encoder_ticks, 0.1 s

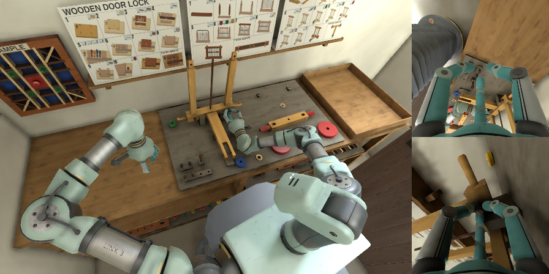R joints 56 39 -96 87 -16 -82 17, 679 -281 890, 98 -18 0, 14 80 -59, 10, tips 0 -12 146, 12 6 146, -12 6 146. L joints 109 46 -98 106 141 -113 -38, 474 232 1074, 0 0 -100, 71 71 0, 27, tips 0 22 146, 19 -11 146, -19 -11 146. Torso joints 382. Base. Camera 58 215 1780, 49 -28 -83, -47 -88 2
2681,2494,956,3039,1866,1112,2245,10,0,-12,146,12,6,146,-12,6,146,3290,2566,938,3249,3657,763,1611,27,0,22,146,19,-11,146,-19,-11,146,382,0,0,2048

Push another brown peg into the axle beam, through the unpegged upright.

2681,2493,956,3035,1864,1114,2246,14,0,-15,146,14,8,146,-15,7,146,3290,2566,938,3248,3657,763,1610,27,0,22,146,18,-10,146,-18,-10,146,382,0,0,2048
